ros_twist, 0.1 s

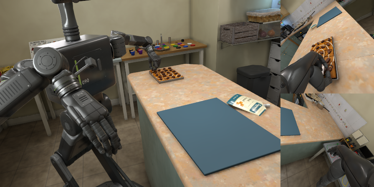R 400 -266 1133, 0 0 -100, 100 0 0, 96, tips 15 -12 123, 21 106 124, 4 106 125, -13 107 122, -28 104 102. L -102 694 938, -2 -9 -100, -95 31 -1, 3, tips 18 -33 107, 18 -57 109, 6 -45 64, -10 -42 58, -21 -41 53. Base. Camera 781 -538 1458, -58 69 -42, 79 60 -10

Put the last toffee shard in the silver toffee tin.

right_twist: {linear: {x: -0.005, y: -0.006, z: 0.001}, angular: {x: 0.00, y: 0.00, z: 0.00}}
right_gripper: {position: 0.096}
right_thumb: {thumb_x: 0.000, thumb_y: 0.000, thumb_z: 0.000}
right_index: {index_x: 0.000, index_y: 0.000, index_z: 0.000}
right_middle: {middle_x: 0.000, middle_y: 0.000, middle_z: 0.000}
right_ring: {ring_x: 0.000, ring_y: 0.000, ring_z: 0.000}
right_little: {little_x: 0.000, little_y: 0.000, little_z: 0.000}
left_twist: {linear: {x: -0.004, y: -0.001, z: -0.018}, angular: {x: 0.00, y: 0.00, z: 0.00}}
left_gripper: {position: 0.000}
left_thumb: {thumb_x: 0.000, thumb_y: 0.000, thumb_z: 0.000}
left_index: {index_x: 0.000, index_y: 0.000, index_z: 0.000}
left_middle: {middle_x: 0.000, middle_y: 0.000, middle_z: 0.000}
left_ring: {ring_x: 0.000, ring_y: 0.000, ring_z: 0.000}
left_little: {little_x: 0.000, little_y: 0.000, little_z: 0.000}
cmd_vel: {linear: {x: 0.000, y: 0.000}, angular: {z: 0.00}}
